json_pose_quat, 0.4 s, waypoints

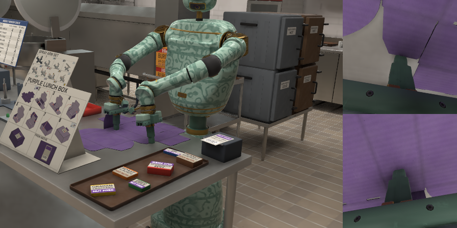R 534 -60 914, 1 1 -100, 100 -1 1, 0. L 538 175 914, 2 21 -98, -100 2 -1, 0. Base. Camera 1675 1294 1498, -72 -64 -28, -67 74 4
{"right": {"position": [0.534, -0.060, 0.914], "rotation": [0.001, -0.712, -0.702, -0.004], "gripper": 0.000}, "left": {"position": [0.538, 0.175, 0.914], "rotation": [0.080, -0.698, 0.708, 0.070], "gripper": 0.000}, "base": [0.000, 0.000, 0.000]}

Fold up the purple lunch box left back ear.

{"right": {"position": [0.534, -0.056, 0.906], "rotation": [0.003, -0.712, -0.702, -0.003]}, "left": {"position": [0.538, 0.168, 0.915], "rotation": [0.073, -0.698, 0.709, 0.066]}}
